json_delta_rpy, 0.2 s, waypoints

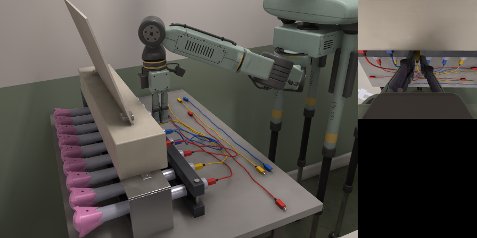R 822 20 181, 0 0 -100, -19 -98 0, 13. Base. Camera 1235 771 600, -48 -75 -45, -83 56 -4

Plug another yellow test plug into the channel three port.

{"arm": {"position": {"x": 5.7, "y": -1.7, "z": 1.0}, "rotation": {"roll": -0.3, "pitch": -0.4, "yaw": 1.4}, "grip": 0.00}}
